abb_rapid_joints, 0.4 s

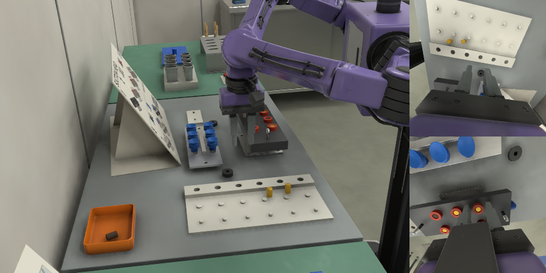R joints 117 3 66 90 -37 -83 88, 436 68 93, 0 0 -100, 21 -98 0, 36. L joints 119 78 71 113 59 119 97, 440 359 146, 0 0 -100, 98 21 0, 28. Torso joints 724. Base. Camera 404 1249 595, 12 -89 -44, -99 -11 -5
T_ROB_R: MoveAbsJ [117.1,3.3,66.3,90.4,-37.5,-83.5,88.2], vmax, fine, tool0;
T_ROB_R: g_MoveTo 36.0;
T_ROB_L: MoveAbsJ [118.7,78.2,71.2,113.4,58.8,119.0,96.6], vmax, fine, tool0;
T_ROB_L: g_MoveTo 27.7;
Set_torso [724.1];
Set_base [0.0,0.0,0.0];

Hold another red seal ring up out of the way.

T_ROB_R: MoveAbsJ [121.0,1.1,68.9,92.5,-33.8,-84.8,92.5], vmax, fine, tool0;
T_ROB_L: MoveAbsJ [118.6,78.2,71.2,113.4,58.8,118.8,96.6], vmax, fine, tool0;
Set_torso [725.0];
